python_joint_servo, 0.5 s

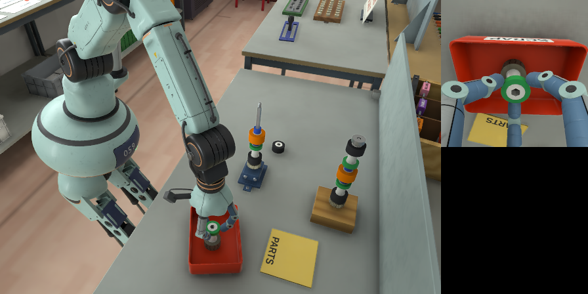R joints 29 35 97 6 40 -117, 444 -254 70, 1 0 -100, 11 99 0, 35, tips 0 -24 147, 22 12 147, -23 13 147. Torso joints 267. Base. Camera 621 -718 745, -25 72 -65, 94 33 1
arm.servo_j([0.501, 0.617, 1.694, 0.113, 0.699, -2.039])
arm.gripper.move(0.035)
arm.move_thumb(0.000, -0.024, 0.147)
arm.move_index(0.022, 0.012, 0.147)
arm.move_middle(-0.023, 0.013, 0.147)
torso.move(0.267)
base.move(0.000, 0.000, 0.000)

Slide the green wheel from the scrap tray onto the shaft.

arm.gripper.move(0.018)
arm.move_thumb(0.000, -0.019, 0.146)
arm.move_index(0.016, 0.010, 0.145)
arm.move_middle(-0.017, 0.010, 0.145)
